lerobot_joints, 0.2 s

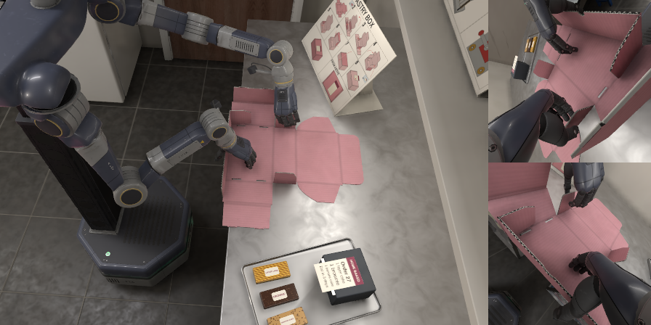R joints 11 25 -38 92 14 -89 17, 468 -54 31, -27 1 -96, 93 25 -26, 85, tips 15 -3 124, 21 96 125, 4 96 125, -12 97 122, -28 97 106. L joints 17 61 -57 48 67 -70 -87, 645 113 59, 36 19 -91, 11 96 24, 16, tips 15 -31 124, 21 -62 125, 4 -62 126, -13 -63 122, -27 -64 109. Torso joints 640. Base. Camera 530 -801 1130, -2 56 -83, 100 6 2
{"right_j1.pos": 11.2, "right_j2.pos": 25.1, "right_j3.pos": -38.4, "right_j4.pos": 92.0, "right_j5.pos": 14.4, "right_j6.pos": -88.9, "right_j7.pos": 17.3, "right_grip.pos": 88, "right_thumb_x.pos": 14.8, "right_thumb_y.pos": -3.5, "right_thumb_z.pos": 124.3, "right_index_x.pos": 20.9, "right_index_y.pos": 96.4, "right_index_z.pos": 125.0, "right_middle_x.pos": 3.9, "right_middle_y.pos": 96.0, "right_middle_z.pos": 125.3, "right_ring_x.pos": -12.3, "right_ring_y.pos": 96.6, "right_ring_z.pos": 121.6, "right_little_x.pos": -27.9, "right_little_y.pos": 97.1, "right_little_z.pos": 106.1, "left_j1.pos": 17.2, "left_j2.pos": 61.4, "left_j3.pos": -57.0, "left_j4.pos": 48.1, "left_j5.pos": 67.1, "left_j6.pos": -70.5, "left_j7.pos": -86.6, "left_grip.pos": 17, "left_thumb_x.pos": 14.8, "left_thumb_y.pos": -31.4, "left_thumb_z.pos": 124.4, "left_index_x.pos": 20.8, "left_index_y.pos": -62.5, "left_index_z.pos": 125.5, "left_middle_x.pos": 3.8, "left_middle_y.pos": -62.4, "left_middle_z.pos": 125.5, "left_ring_x.pos": -12.5, "left_ring_y.pos": -63.1, "left_ring_z.pos": 121.8, "left_little_x.pos": -27.3, "left_little_y.pos": -64.0, "left_little_z.pos": 109.4, "t1.pos": 639.6, "forward.pos": 0.0, "left.pos": 0.0, "turn_left.pos": 0.0}

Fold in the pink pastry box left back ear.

{"right_j1.pos": 11.0, "right_j2.pos": 25.2, "right_j3.pos": -38.1, "right_j4.pos": 89.5, "right_j5.pos": 15.6, "right_j6.pos": -90.3, "right_j7.pos": 17.5, "right_grip.pos": 85, "right_thumb_x.pos": 14.8, "right_thumb_y.pos": -2.1, "right_thumb_z.pos": 124.4, "right_index_x.pos": 20.9, "right_index_y.pos": 96.4, "right_index_z.pos": 125.0, "right_middle_x.pos": 1.9, "right_middle_y.pos": 91.9, "right_middle_z.pos": 127.5, "right_ring_x.pos": -12.2, "right_ring_y.pos": 96.8, "right_ring_z.pos": 121.6, "right_little_x.pos": -27.8, "right_little_y.pos": 97.4, "right_little_z.pos": 106.2, "left_j1.pos": 17.0, "left_j2.pos": 61.6, "left_j3.pos": -57.0, "left_j4.pos": 47.8, "left_j5.pos": 67.1, "left_j6.pos": -70.5, "left_j7.pos": -86.7, "left_grip.pos": 8, "left_thumb_x.pos": 14.8, "left_thumb_y.pos": -35.8, "left_thumb_z.pos": 124.4, "left_index_x.pos": 20.8, "left_index_y.pos": -57.6, "left_index_z.pos": 125.5, "left_middle_x.pos": 3.8, "left_middle_y.pos": -56.5, "left_middle_z.pos": 125.5, "left_ring_x.pos": -12.6, "left_ring_y.pos": -57.7, "left_ring_z.pos": 121.8, "left_little_x.pos": -27.3, "left_little_y.pos": -59.1, "left_little_z.pos": 109.4, "t1.pos": 638.7, "forward.pos": -0.1, "left.pos": 0.0, "turn_left.pos": 0.0}
